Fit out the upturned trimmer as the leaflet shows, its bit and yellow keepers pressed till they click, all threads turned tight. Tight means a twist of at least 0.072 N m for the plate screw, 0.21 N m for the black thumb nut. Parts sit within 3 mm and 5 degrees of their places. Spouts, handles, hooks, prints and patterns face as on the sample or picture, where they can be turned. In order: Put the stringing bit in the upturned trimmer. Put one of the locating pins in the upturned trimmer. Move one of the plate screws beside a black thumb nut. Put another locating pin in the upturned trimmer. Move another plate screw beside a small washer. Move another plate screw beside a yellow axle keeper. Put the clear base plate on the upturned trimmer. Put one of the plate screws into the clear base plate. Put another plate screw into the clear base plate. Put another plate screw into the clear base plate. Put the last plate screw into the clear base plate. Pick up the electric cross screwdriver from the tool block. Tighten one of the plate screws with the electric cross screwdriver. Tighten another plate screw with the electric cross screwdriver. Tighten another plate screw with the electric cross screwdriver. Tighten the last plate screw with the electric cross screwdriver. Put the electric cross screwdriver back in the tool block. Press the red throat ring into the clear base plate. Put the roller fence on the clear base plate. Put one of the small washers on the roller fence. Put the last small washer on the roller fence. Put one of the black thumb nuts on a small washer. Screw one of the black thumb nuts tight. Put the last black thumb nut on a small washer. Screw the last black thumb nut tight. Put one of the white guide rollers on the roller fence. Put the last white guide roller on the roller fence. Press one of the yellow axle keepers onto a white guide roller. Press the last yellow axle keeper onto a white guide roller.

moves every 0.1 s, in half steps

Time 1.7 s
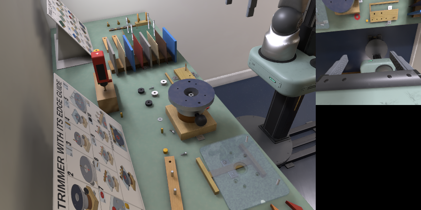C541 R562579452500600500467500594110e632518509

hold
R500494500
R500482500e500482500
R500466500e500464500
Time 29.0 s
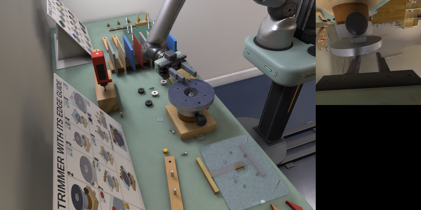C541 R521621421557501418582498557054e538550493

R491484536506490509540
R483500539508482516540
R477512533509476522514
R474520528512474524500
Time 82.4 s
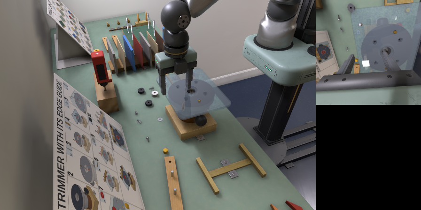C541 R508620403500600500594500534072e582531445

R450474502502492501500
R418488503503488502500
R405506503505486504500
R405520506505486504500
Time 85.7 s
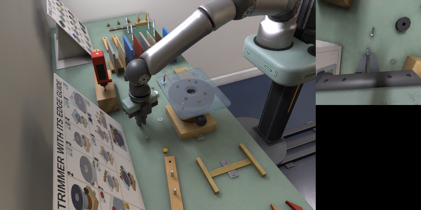C541 R478660406494599509581500558008e556568440

R497462500496500499500
R494454501491502496500
R492444501482504491500
R491440498473506489500
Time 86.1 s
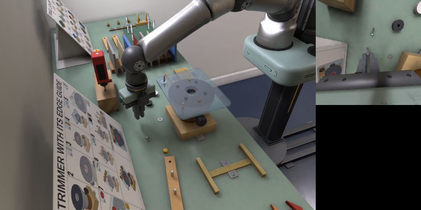C541 R477650406497600501582502557008e555562444

R493442500467506487500
R494446501467506487500
R497446500468506486500
R500446500468506486500
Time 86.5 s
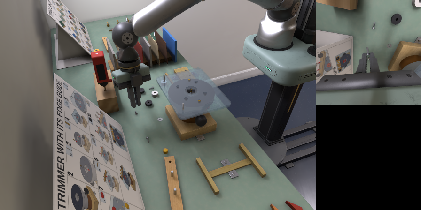C541 R476637406506597476585507552008e551554455

R504448501467506485500
R510448503467506485500
R516450505469506484500e500470540
R522452504469506484500
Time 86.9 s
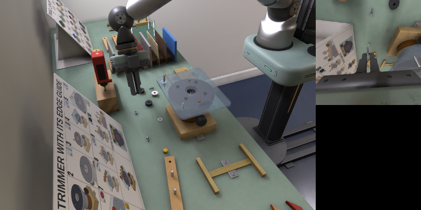C541 R478625406515587453589509545008e549547465

R530456503469504484500
R535460507468504483500
R542468507468504483500
R547476508471504483500
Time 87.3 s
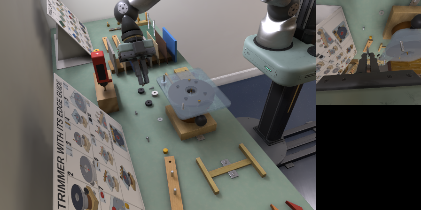C541 R486616407523570433591509540008e550539475

R550482508471504483500
R550486508469504481500
R551490509469502481500
R553494510469502481500
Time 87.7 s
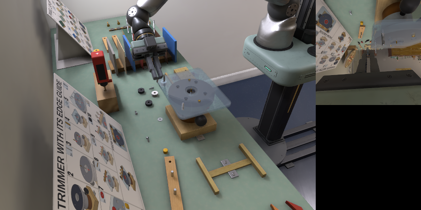C541 R497613409529549418593505535008e551535484

R556500510471502483500
R558504509472502484500
R548512506481500488500
R534522505490500493500
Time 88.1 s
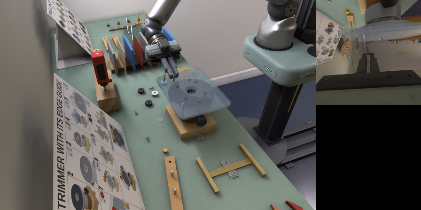C541 R509614411532528409594501533008e550534490

R518524503
R506516502
R500508500
hold
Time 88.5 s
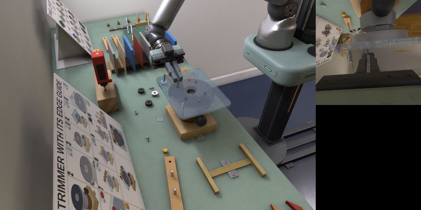C541 R511618411532526409594500533008e549536490

hold
R500500500
hold
R500506500
R500510500499498502500
R500512500
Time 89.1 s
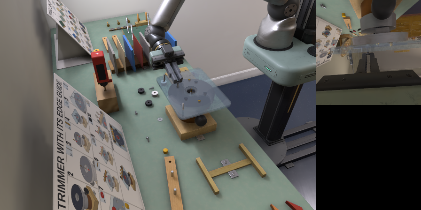C541 R511619411533526409594500534008e548537490

R500512500
R500512500
R500510500
hold
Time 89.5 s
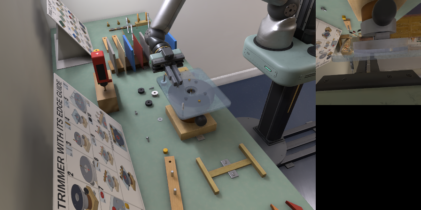C541 R511621411533526409594501534008e547538490

hold
R500500500
hold
R500500500500500500510
R500500500500500500507
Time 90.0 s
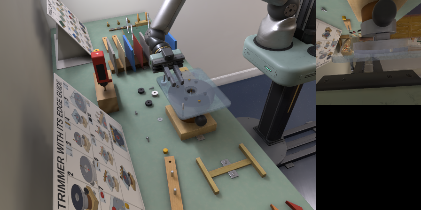C541 R511621411533526409594501534017e547538490

hold
hold
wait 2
R500490500
R498478499
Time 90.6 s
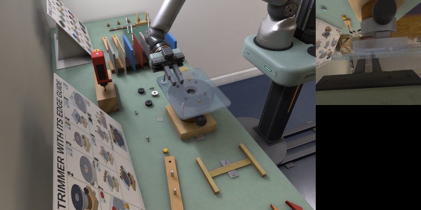C541 R511620411533526409594501534015e547538490

R494468501504500501500
R483464502509502502500
R466472505518502506500
R450486507528500509500
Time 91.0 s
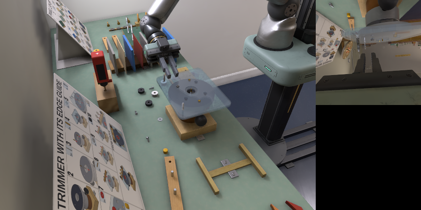C541 R506613412531537412594500533015e551533489

R445496506533500510500
R448502506533500510500
R448506506533500510500
R448508506534502511500
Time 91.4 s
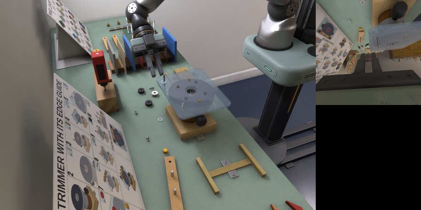C541 R494614414527560425594499533015e552534483

R451512505534502511500
R454516505534502511500
R454524505534502511500
R456526504532502511500
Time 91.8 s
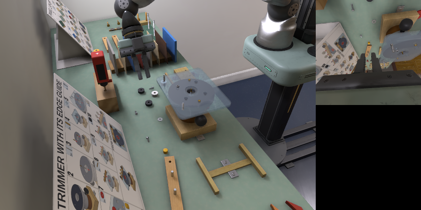C541 R483618415521580443595498532015e551538475

R462534504532500511500
R466540505534500511500
R473544502534502511500
R478546503532502511500
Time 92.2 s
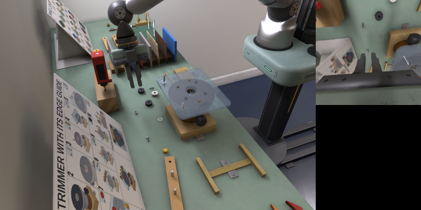C541 R476627416513593465595498530015e550545466

R483548502532502511500
R487550500534502511500
R493550500533502513500
R494552501533502513500
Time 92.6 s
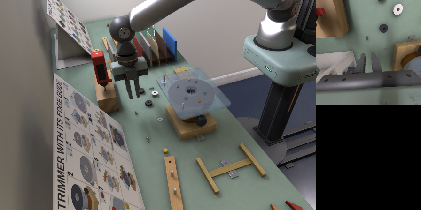C541 R473638416504599490596499528015e551553455

R497554500533502513500
R500558500530500510500
R502554501520500507500
R500548503512500504500
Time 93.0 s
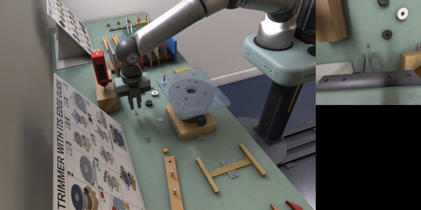C541 R473650416498600509596500528015e553562446

R500534500
R500518500
R499506502
hold
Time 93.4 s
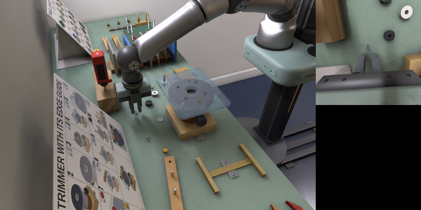C541 R473654416497599510596500528015e553566445

hold
R500500500
R500504500500500500505
R500518503
R500530503
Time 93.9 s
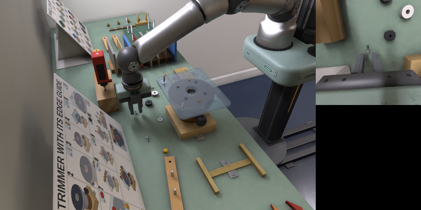C541 R473656416497599510596500528020e552566445

R500528503
R500518503
R500508500
hold
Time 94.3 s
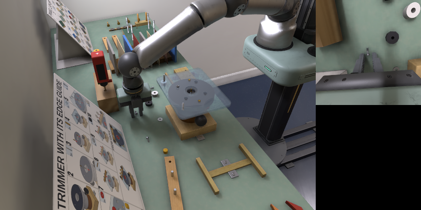C541 R473660417497599510596500528019e552568444

hold
R500502500500500500480
hold
hold
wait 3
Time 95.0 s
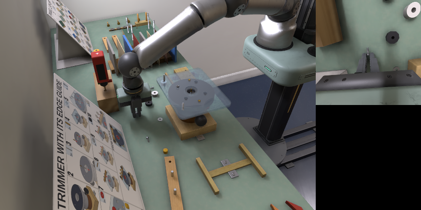C541 R473660417497599510596500528008e552568444

R500492500
R500478500
R500460500497500500500
R500446500492500497500
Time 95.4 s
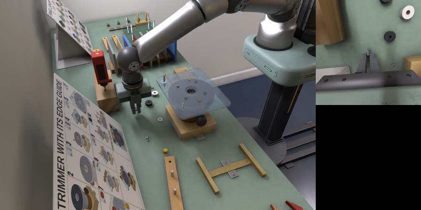C541 R473654417497600508596500528008e553565445

R500430500482500494500
R500422500474500491500
R502420501468498489500e495448546
R506426499464498488500
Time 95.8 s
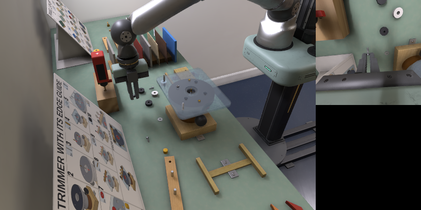C541 R473637417505599488596499529008e552554453

R513430500464498488500
R519432502467498487500
R527434501467498487500
R536438499466498489500
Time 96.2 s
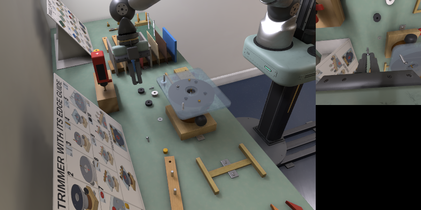C541 R479622417514592462595498531008e552543465

R546444500466498489500
R553452500466498489500
R558460499466498489500
R563466500466498489500
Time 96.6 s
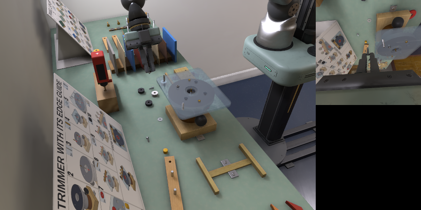C541 R491612417521577440595500532008e557531476

R566474500466498489500
R569482502464498488500
R570488503465498486500
R570490500467498487500
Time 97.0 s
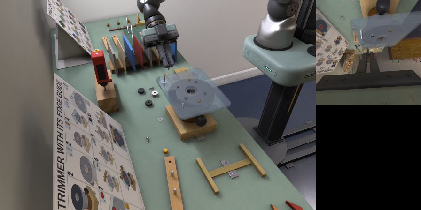C541 R506608417528556422594500533008e561525485

R571494499466498489500
R573502500466498489500
R572514502469500491500
R567526501473500492500e487510508
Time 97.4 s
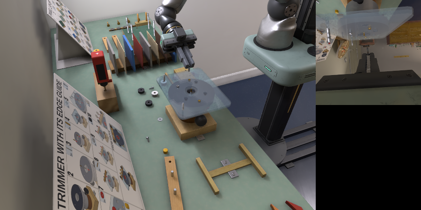C541 R523609417531533411594502533008e562523491

R544538501482498494500
R518544499490498497500
R504536501
R502522501
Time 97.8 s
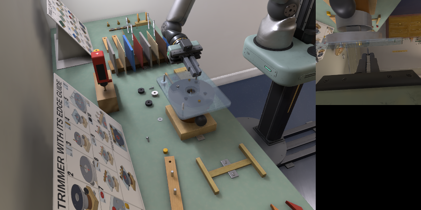C541 R527617417532526409594502534008e556528491

hold
hold
hold
R498506499
R498510499
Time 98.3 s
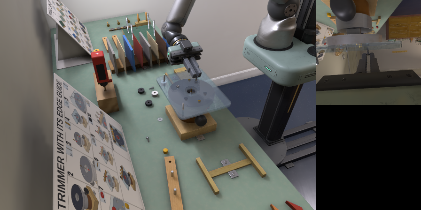C541 R527618417532526409594502534008e555529491

R500512500
R500510500
R500510500
R500510500
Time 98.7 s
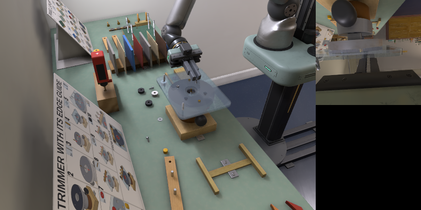C541 R527621417532526409594502534008e554530491

hold
hold
R500500500
hold
R500500500500500500510
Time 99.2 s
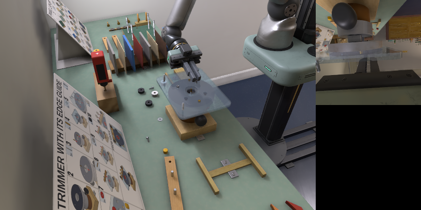C541 R527621417532526409594502534008e553531490

R500500500500500500507
hold
hold
hold
hold
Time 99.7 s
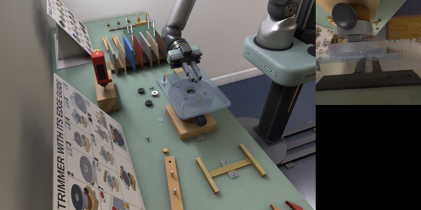C541 R527621417532526409594502534015e553531490

R500488500500500500505
R499478502
R490474513504498505500
R479476524505498514500
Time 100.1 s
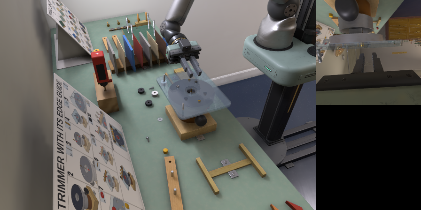C541 R525617419532528410594505535020e556528491

R471484531507496523500
R469494534511492531500
R470500533513490532500
R473502532513490532500
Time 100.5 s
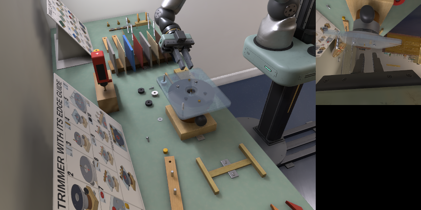C541 R519616426529543414588523541020e560524493

R474504531513488532500
R474504528513486532500
R474506528513486532500
R475508529514486531500
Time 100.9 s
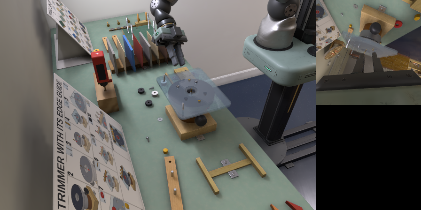C541 R513617433525558422575539553020e563522493

R477508527514484531500
R475510526514482531500
R475514526514482528500
R478516526515482527500
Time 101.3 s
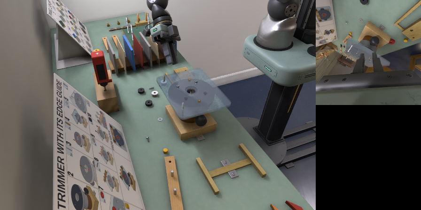C541 R507619439520571433557547567020e564521492

R477516527517480528500
R478516526517480528500
R479520524516480525500
R479522524516478525500
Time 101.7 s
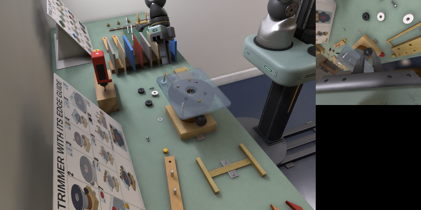C541 R502623445514582445535548580020e565520491

R480526523516478525500
R481526521517478523500
R483526519519476522500
R483528519519476522500
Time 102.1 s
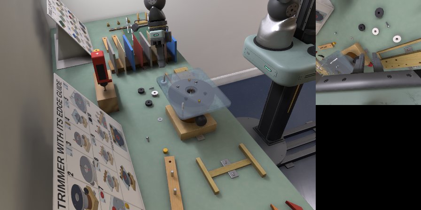C541 R498629449507591459511540591020e564521489

R484530518520476520500
R484532518521474519500
R485532516519474517500
R486532515519474517500
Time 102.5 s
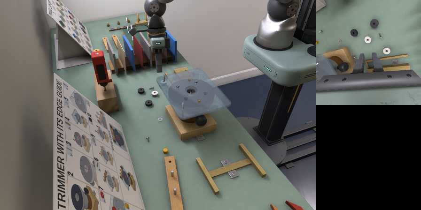C541 R494637453501596474488526596020e563523485

R489534514521474516500
R490536513522474514500
R488540513522474514500
R486542515520476513500
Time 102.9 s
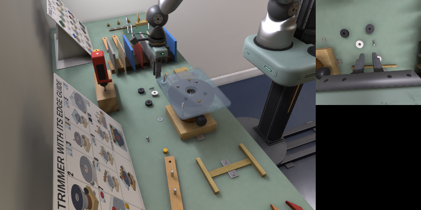C541 R492645456494599489466508594020e562526479

R487546518516482509500
R488546513511488506500
R491534508506494502500
R496520502
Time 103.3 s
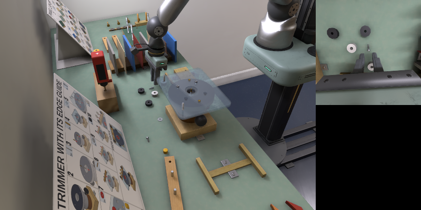C541 R490654459491599496458500591020e558531475

R499508502
hold
hold
R500510500500498500500
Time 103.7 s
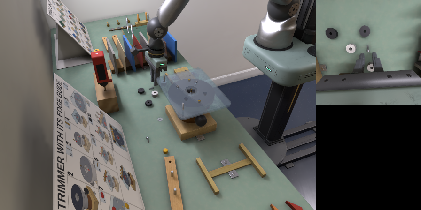C541 R489654459491599495458500591020e557532475

R498522499500496500500
R497526500
R498522499500498500500
R498514499
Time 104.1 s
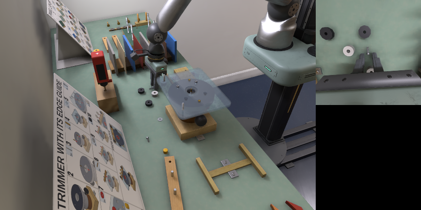C541 R489660459491599495456500590020e554534475

R500508500
R500504500
hold
hold
R500502500500500500480
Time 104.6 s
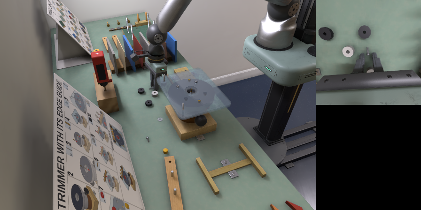C541 R489660459491599495456500590020e554535475

hold
hold
hold
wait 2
R501490498
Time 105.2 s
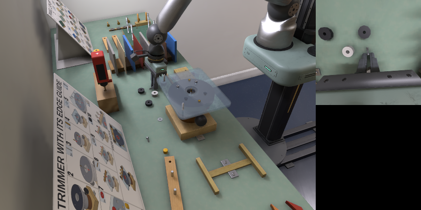C541 R489660459491599496456500590008e554535475

R501478498
R505464496504498501500
R512454494510494500500
R514448491518486496500
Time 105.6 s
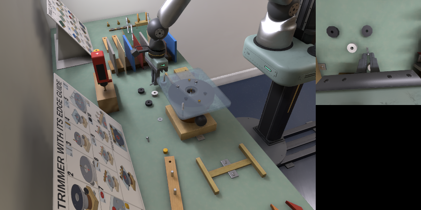C541 R490653458491600499454497589008e559531473

R514446491525482494500
R514454491529480495500e535494454
R514460491529478495500e531498456
R513462490528478493500e526500462
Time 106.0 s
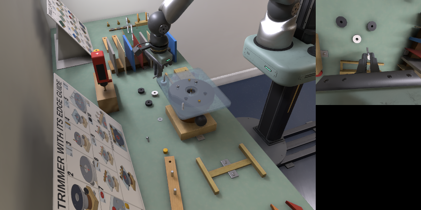C541 R494642456494598518441482579008e566529465

R514462488528478493500
R517464488528476493500
R518464486526476492500
R519464485527478491500
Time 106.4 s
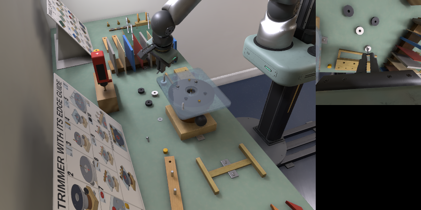C541 R497634453494593536427471562008e571529458

R520464480527476491500
R521466479527476491500
R523466477524476491500
R525468474524476491500
